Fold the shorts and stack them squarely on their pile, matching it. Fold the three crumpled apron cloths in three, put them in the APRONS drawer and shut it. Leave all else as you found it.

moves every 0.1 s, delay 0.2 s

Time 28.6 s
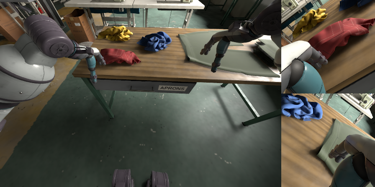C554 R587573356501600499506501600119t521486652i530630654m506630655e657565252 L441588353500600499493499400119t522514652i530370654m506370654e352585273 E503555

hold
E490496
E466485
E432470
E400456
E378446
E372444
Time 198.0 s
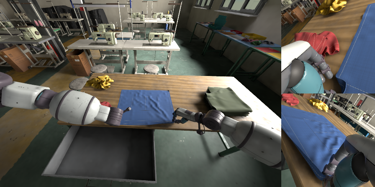C545 R564659339481597512442479579000t521549653i531563655m508560654e662585228 L448661339500600499572499430028t522466653i530418655m506418654e368551310 E500545

L505463511500510500500e493472495
L508464515500512500500e493473495
L510468520500515500500e497475496
L515477524500516500500
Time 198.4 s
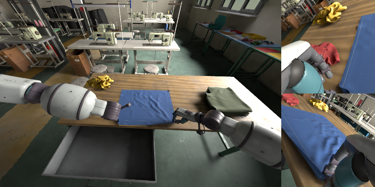C545 R564660340481597512442479579000t521549653i531563655m508560654e662585228 L450648343500600500563500422028t522466653i530418655m506418654e366543309 E500545

L521480527500517500500
L527483530500518500500e512484509
L532484533500518500500e517484513
L537486534500518500500e521486516
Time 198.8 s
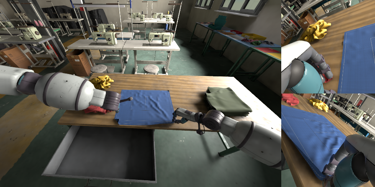C545 R564660340481597512442479579000t521549653i531563655m508560654e662585228 L457639353499600500543500410028t522466653i530418655m506418654e366535309 E500545

L540487535500518500500e523489517
L542489536500518499500e527491518
L544491536500517499500e527493518
L545493535500518499500e529495518
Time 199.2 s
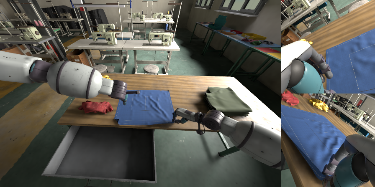C545 R564660340481597512442479579000t521549653i531563655m508560654e661585228 L472633367499600500519500402028t522466653i530418655m506418654e375529315 E500545

L545495534500518499500e530496518
L543498532500517499500e530499517
L542500530501515499500e530501516
L543501530501514499500e533502516
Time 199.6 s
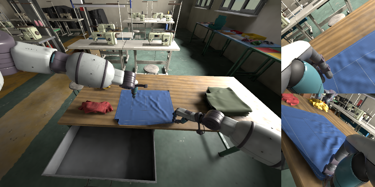C545 R564660339481597512442479579000t521549653i531563655m508560654e662585228 L490631381499600499493499400028t522466653i530418655m506418654e387525323 E500545

L545503529501514499500e537505517
L547505529500514499500e538506516
L548507528500513499500e542508516
L549508528500513499500e544510515
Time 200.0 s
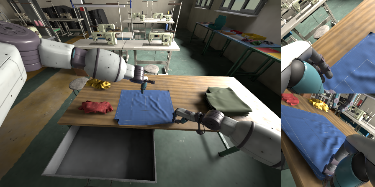C545 R564660340481597512442479579000t521549653i531563655m508560654e662585228 L508631393499600500473499404028t522466653i530418655m506418654e402526330 E500545

L550510527501513500500e545513513
L549511527501513500500e546515511
L549512525501513499500e543528510
L548515523500513499500e539536507
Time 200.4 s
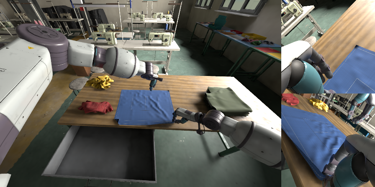C545 R564660340481597512442479579000t521549653i531563655m508560654e662586228 L529635404499600500455499410028t522466653i530418655m506418654e420529336 E500545

L546516522500513499500e541534505
L544517520500513499500e544529503
L542519518501512499500e545531500
L537523514501510499500e542534498
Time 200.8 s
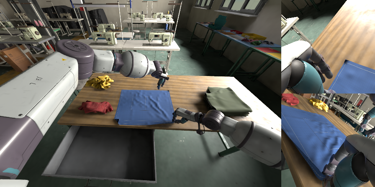C545 R564660340481597512442479579000t521549653i531563655m508560654e662585228 L548640414499600499439499420028t522466653i530418655m506418654e438540339 E500545

L531526512501508499500e539534495
L524528508500506500500e532536494
L518524506501504500500e524534493
L510516503501502500500e513524494
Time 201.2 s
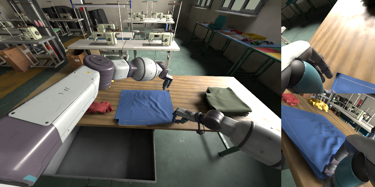C545 R564660340481597512442479579000t521549653i531563655m508560654e661586229 L562650420499600500429499430028t522466653i530418655m506418654e455553338 E500545

hold
hold
hold
hold
